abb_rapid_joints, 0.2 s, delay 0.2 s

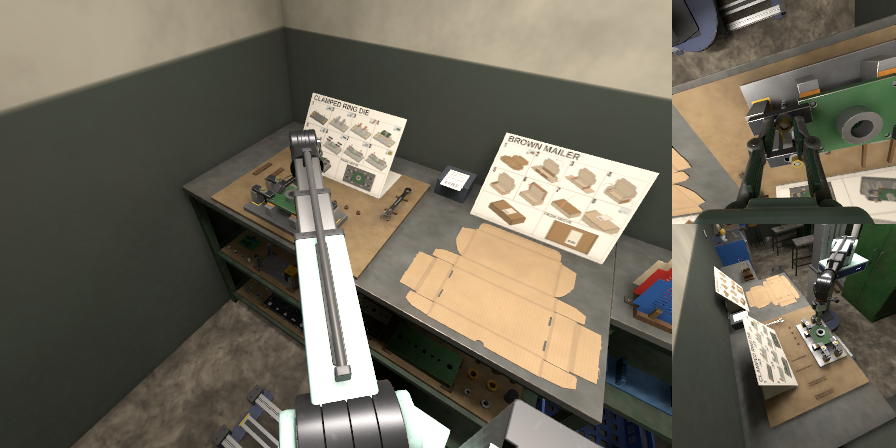R joints 46 96 102 102 0 -96 58, 505 -478 128, 0 0 -100, 97 -24 0, 24. Torso joints 658. Base. Camera 1 102 792, 41 -59 -70, -83 -56 0
MoveAbsJ [46.4,95.9,101.6,101.6,0.0,-95.8,57.7], vmax, fine, tool0;
g_MoveTo 24.5;
Set_torso [658.1];
Set_base [0.0,0.0,0.0];

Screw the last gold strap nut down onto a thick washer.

MoveAbsJ [46.4,95.9,101.6,101.6,0.0,-95.8,-7.0], vmax, fine, tool0;
Set_base [0.2,0.0,0.0];
